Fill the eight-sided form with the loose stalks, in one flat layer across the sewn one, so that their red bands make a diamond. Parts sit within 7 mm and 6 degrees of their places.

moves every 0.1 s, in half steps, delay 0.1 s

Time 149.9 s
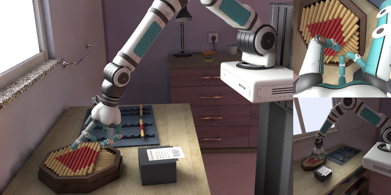C518 R455630512470595497587526458023t500481632i609465632m512516633r489516633l392465634e542501547

R533492566486562483500i502499498l497499497
R535496566488562484500m500499500
R535498568490562485500l497499497
R533498568490562485500
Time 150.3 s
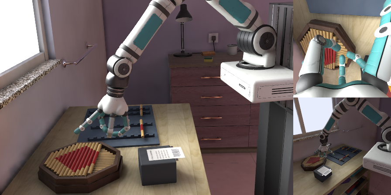C518 R462628526479598497560511421023t500480633i613463629m512516633r489516633l389464631e544496554

R533498566492562485500
R535498566494562486500
R533498566496562486500
R533498568496562486500
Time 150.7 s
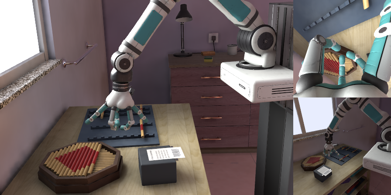C518 R470628540489599498519500402023t500480633i613463629m512515633r489516633l389464631e545493561

R533498568498562485500
R533498566500562485500
R533500566502562486500
R535502566502564486500
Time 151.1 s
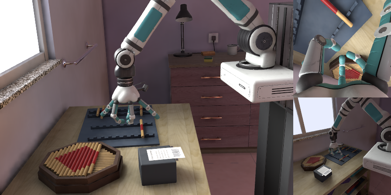C518 R477628554499600499472499404023t500480633i613463629m512515633r489516633l389464631e546491567

R535504566504564487500
R533508566506562487500
R530518563508562488500
R528528556510562486500
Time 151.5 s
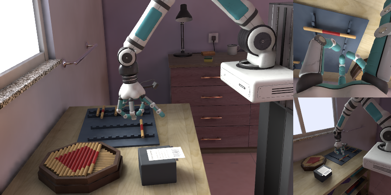C518 R484629568508600500432506427023t500480633i613463629m512515633r489516633l389464631e546490573

R521536542510562486500
R512540524512562487500
R505534512514562487500
R501524502513558489500
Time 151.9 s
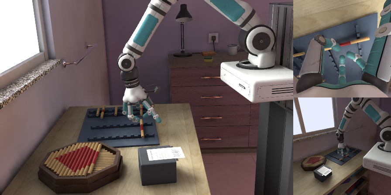C518 R489637577519598501407518466023t500480633i613463629m512515633r489516633l389464631e540495577

R502512501508536494500
hold
R501498502500502500500
hold
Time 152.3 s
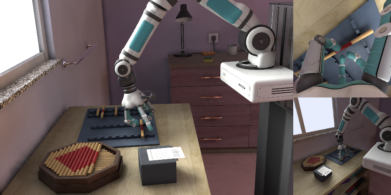C518 R489640577524597501403524494023t500480633i613463629m512515633r489516633l389464631e537499577

R502500501
R502512501
R502524501
R500526500
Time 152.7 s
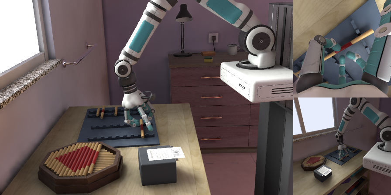C518 R489641577524597501403524495023t500480633i613463629m512515633r489516633l389464631e536500577

R500520500
R502512501
R504508501
hold
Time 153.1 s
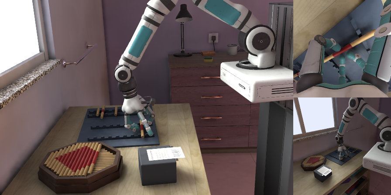C518 R489646577524597501403524495023t500480633i613463629m512515633r489516633l389464631e534503577

R501500502
Rt500502500m498499500r501498500l498499498
Rt500505500m496496500r503496500
hold
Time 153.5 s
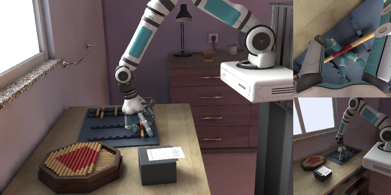C518 R489647577524597501403524495021t500481633i613463629m511515633r489515633l389464631e534503577

Rt500505500m497496500r503496500
Rt500501499m499499499r501499499
Rt500503498i496502504m498497498r502497498l502501502
Rt500503498i494502505l505502504
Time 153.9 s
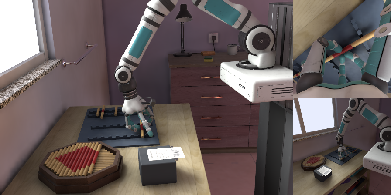C518 R489647577524597501403524495012t500486632i613463629m508511633r492511632l388464630e534503577

R502494501i494502505l506502505
R502486501i494502505l506502505
R502470501i494502505
R502460501i494502505
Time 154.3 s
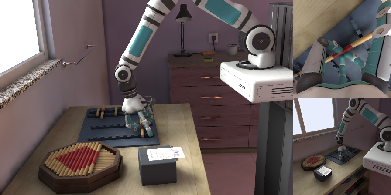C518 R489645577524597501403524495010t500487632i606466635m508511632r492511632l397467638e534502577

R502470501i494502504l499500499
hold
hold
Ri496501502
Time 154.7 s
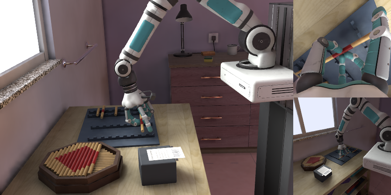C518 R489640577524597501403524495010t500487632i599468640m508511632r492511632l400468640e537499577

hold
hold
R501478498501500504500
R496456491500502508500
R487446467499502510500
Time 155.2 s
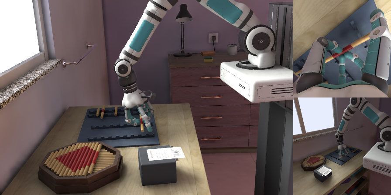C518 R489639577523597501403523495010t500487632i596469641m508511632r492511632l401468640e538498577

R475450441499502510500
R465464419501504511500
R461480410499504510500
R461492405499502510500
